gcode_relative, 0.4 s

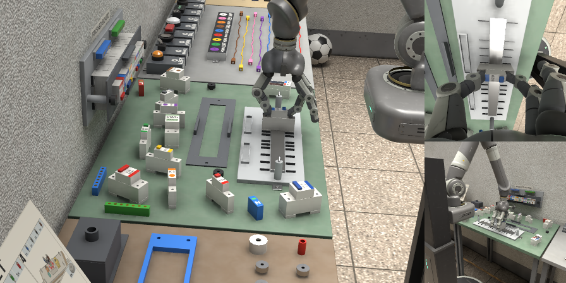R 364 -169 81, -1 0 -100, -100 -1 1, 36, tips 0 -30 175, 30 95 176, 0 29 177, -30 95 176. Camera 418 1530 837, 7 -89 -45, -100 -9 4

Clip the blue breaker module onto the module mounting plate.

G91 G1 X-0.3 Y-0.1 Z-7.0 A-0.1 B-0.2 C0.0 S21.4
